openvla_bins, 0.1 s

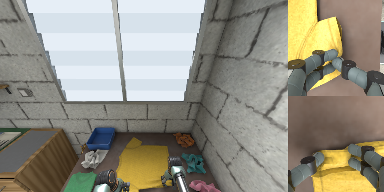R 177 617 679, -3 91 42, -100 -3 -1, 36, tips 0 -27 145, 12 26 146, -12 26 146. L -111 620 600, 37 82 44, 0 47 -88, 0, tips 0 3 141, 12 -6 145, -12 -7 145. Base. Head 0 28. Camera 880, 0 -88 -47

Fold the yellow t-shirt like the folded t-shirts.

128 128 128 128 128 128 30 128 131 127 128 126 127 128 126 127 128 128 128 128 128 128 0 128 128 128 128 128 128 128 128 128 128 128 128 128 128
